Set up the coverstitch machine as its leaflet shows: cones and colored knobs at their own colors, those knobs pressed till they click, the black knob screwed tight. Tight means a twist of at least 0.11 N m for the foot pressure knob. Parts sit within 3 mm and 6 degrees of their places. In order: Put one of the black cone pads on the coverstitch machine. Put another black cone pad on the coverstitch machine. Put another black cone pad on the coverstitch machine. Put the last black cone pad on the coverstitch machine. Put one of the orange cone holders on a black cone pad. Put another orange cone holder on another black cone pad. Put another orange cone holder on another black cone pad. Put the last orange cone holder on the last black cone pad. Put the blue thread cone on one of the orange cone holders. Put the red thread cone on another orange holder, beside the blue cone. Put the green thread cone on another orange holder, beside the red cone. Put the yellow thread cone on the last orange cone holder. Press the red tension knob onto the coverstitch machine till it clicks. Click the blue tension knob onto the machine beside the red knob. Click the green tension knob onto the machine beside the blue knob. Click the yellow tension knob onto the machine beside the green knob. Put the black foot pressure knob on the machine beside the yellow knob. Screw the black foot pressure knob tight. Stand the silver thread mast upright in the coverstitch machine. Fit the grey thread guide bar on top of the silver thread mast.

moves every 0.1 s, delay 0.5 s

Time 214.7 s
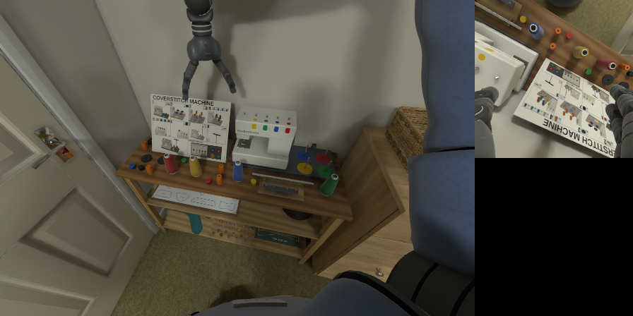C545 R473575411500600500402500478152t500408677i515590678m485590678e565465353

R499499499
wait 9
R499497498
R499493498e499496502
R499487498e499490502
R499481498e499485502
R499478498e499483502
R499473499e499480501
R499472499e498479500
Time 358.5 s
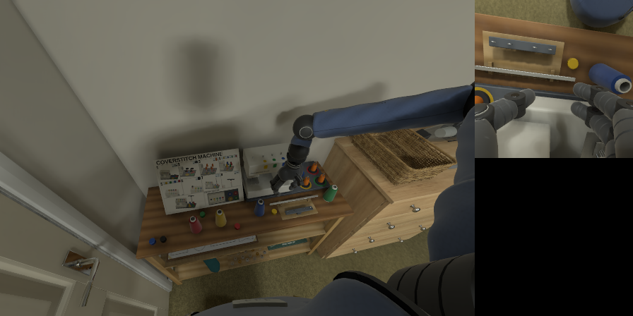C545 R554681372498600501403499475052t500462677i515537678m485537678e648549347

R488499494
hold
R499498499
hold
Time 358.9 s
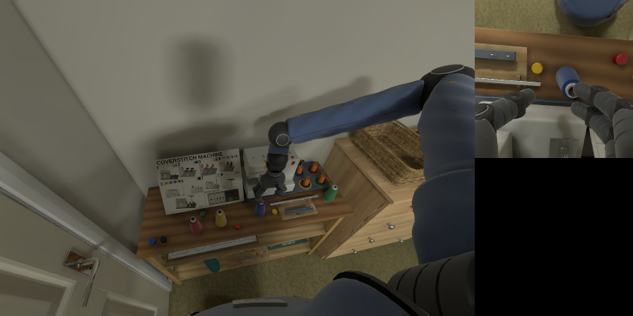C545 R533684363500600500402500480052t500462677i515537678m485537678e628552362

hold
hold
R499505500
R499512500500501500500
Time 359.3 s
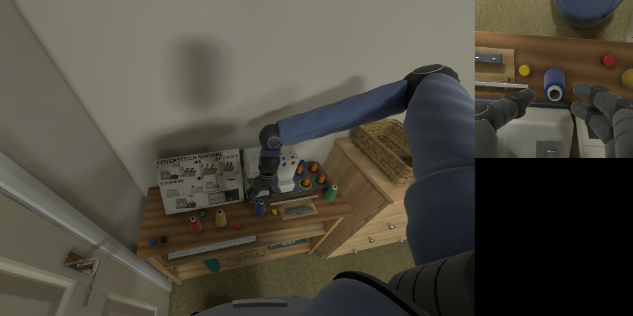C545 R529684361500600500402500480052t500462677i515537678m485537678e626552364

R499517500
R499518501e497509501
R499517500e497508501
R500515499e499511499
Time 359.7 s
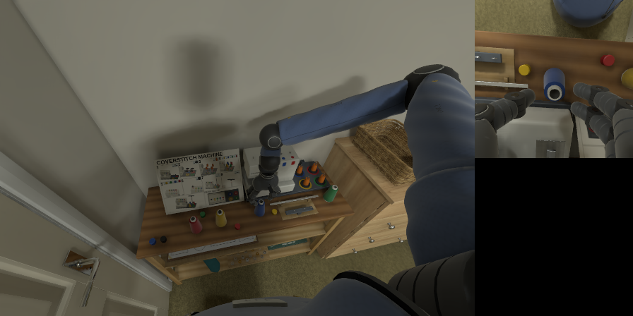C545 R529684361500600500402500480052t500462677i515537678m485537678e626552364

R500512499
R500509499
hold
hold
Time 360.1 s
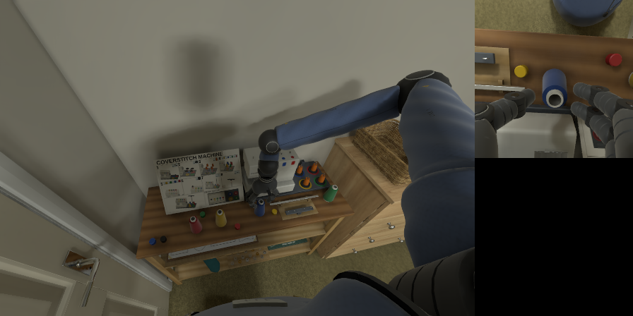C545 R529692362500600500402500480052t500462677i515537678m485537678e624556365

hold
R499499499t500505500i500495500m500495500
hold
Rt500505500m500495500
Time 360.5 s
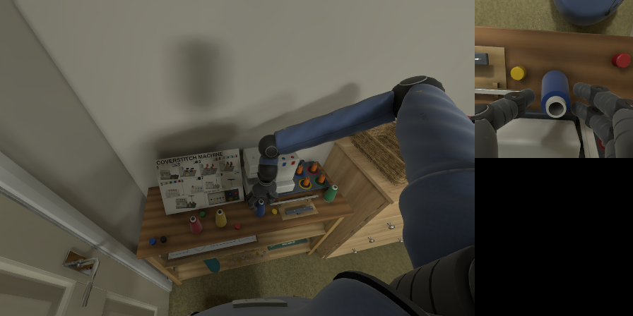C545 R529697362500600500402500480052t500462677i515537678m485537678e623560365

Rt500505500i500496500m500495500
Rt500505500i500496500m500495500
Rt500506500i500496500m500495500
Rt500505500i500496500m500495500
Rt500501500i500496500m500501500
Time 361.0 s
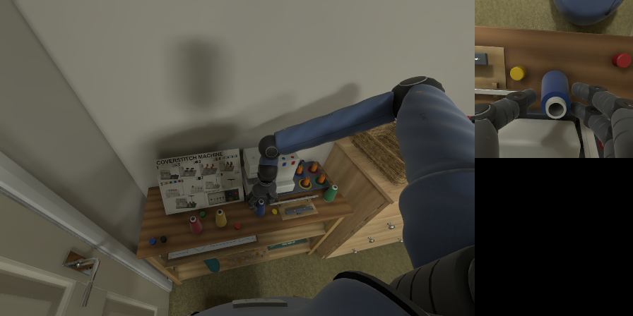C545 R529697362500600500402500480044t500466677i515533678m485532678e623560365

Rt500502499i500500501m500499499
Rt500506498i500497499m500495499
Rt500511497i500494498m500492498
Rt500510497
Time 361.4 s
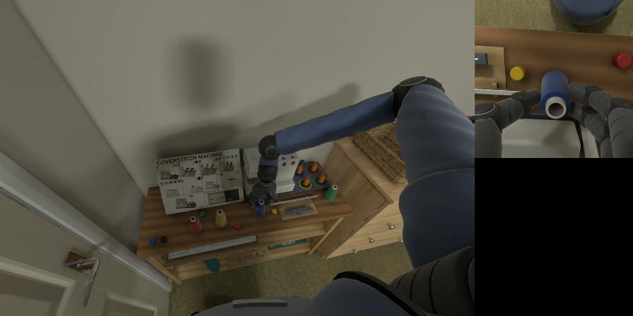C545 R529697362500600500402500480034t500472677i515528678m485528678e623560365

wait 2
R499494499
R500487498
R507480497500501500500
R519474495500503500500
R533471493500505500500t500510497i500493498m500491498e539481476
R546471490500507499500t500511497i500492498
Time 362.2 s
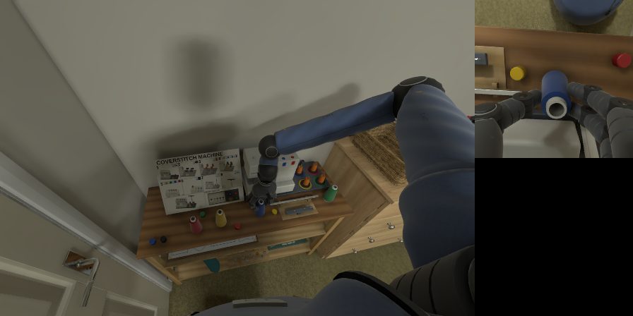C545 R529697362500600500402500480032t500473677i515527678m485528678e624560365

R554472491500509499500t500512496i500491497m500490497
R557473494499511500500e560488447
R559474501499512500500e556488444
R558475510500512499500
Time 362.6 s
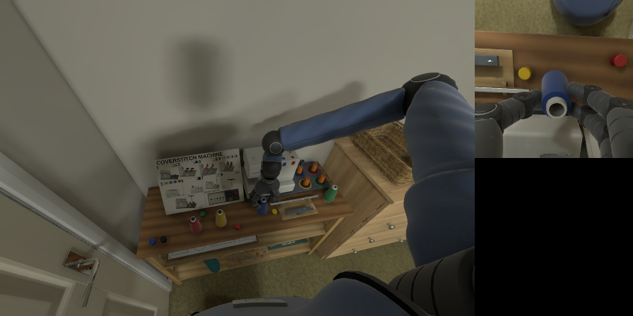C545 R533690361500600500402500482032t500473677i515527678m485528678e629556362

R556476519500513499500
R553476527500514499500
R550477534500514499500e521496467
R547479539499513498500e514494479
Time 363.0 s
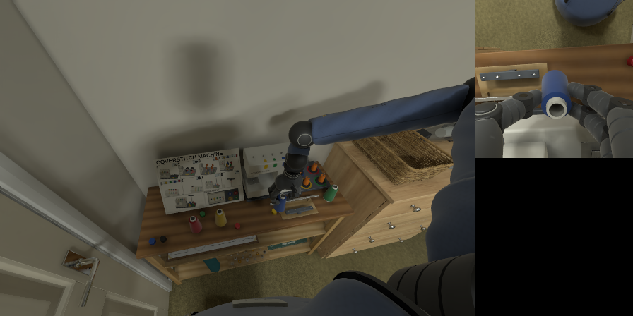C545 R555678358499600500400499495031t500473677i515527678m485527678e652549344

R542482546500513499500
R536486551500514499500
R528493555500513499500
R516498560501512499500e481494528
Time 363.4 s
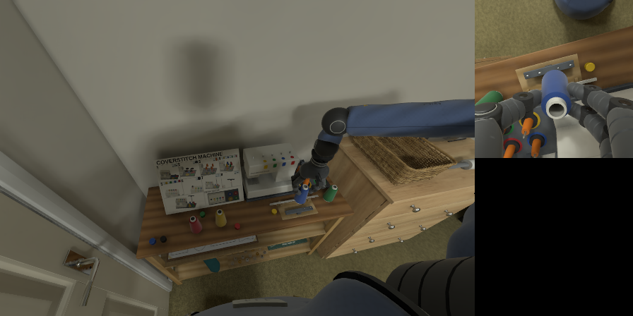C545 R581667368499600500401499517031t500473677i515527678m485527678e672546319

R504505561501511498500e475494537
R493510558501510498500e468498543
R486514548501508499500e468502540
R484515539502505499500e472504533
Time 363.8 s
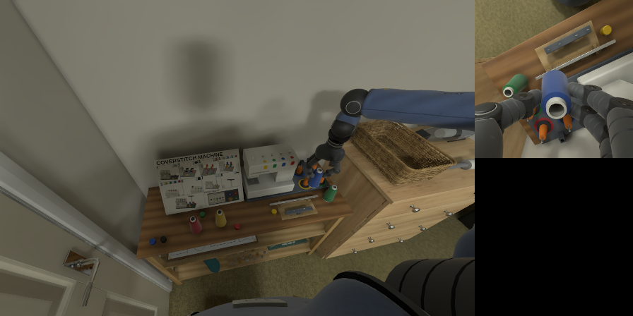C545 R599662388499600499407499536031t500473677i515527678m485527678e672545318

R485511530502504499500
R487509522502503500500
R490505513
R495502505
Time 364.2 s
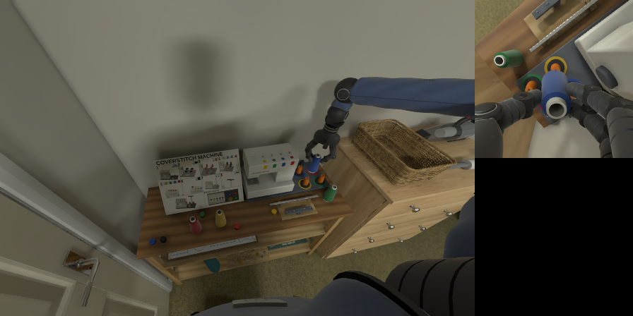C545 R601664410499600498413500549031t500473677i515527678m485527678e663543330

hold
hold
hold
R499505499
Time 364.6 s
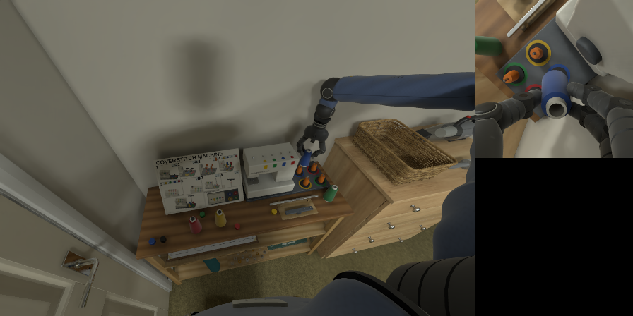C545 R596670424500600499416500555031t500473677i515527678m485527678e653544341

R500512499501500500500
R500519498
R500521498
R500522499e494509506
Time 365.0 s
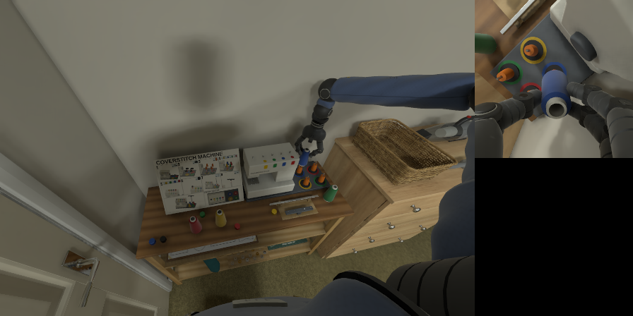C545 R595670426500600500417500555031t500473677i515527678m485527678e652545343

R500520499
R499518499
R499515498
R499511499501500500500
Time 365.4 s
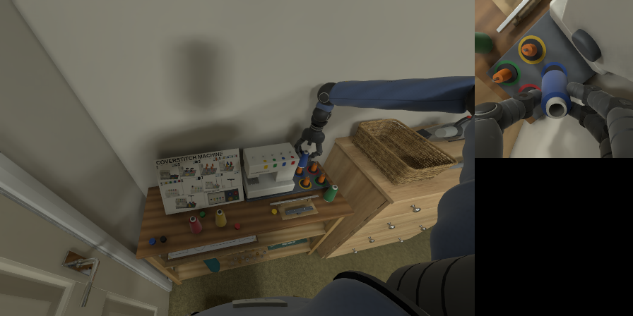C545 R595676426500600501417499555031t500473677i515527678m485527678e652547343

R499508498
hold
R499499499
hold
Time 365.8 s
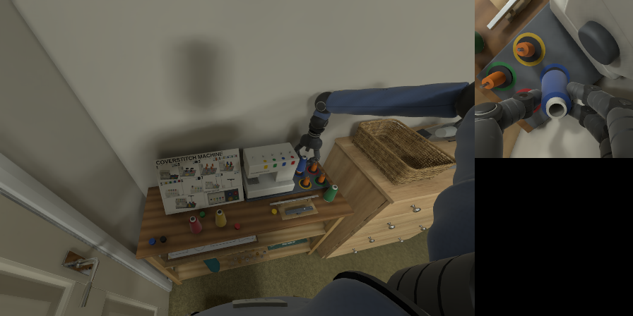C545 R595686426500600500417500555031t500473677i515527678m485527678e650551345

hold
Rt500509497i500493498m500492498
R499498499t500503499i500498499m500497499
Rt500499500i500501500m500501500
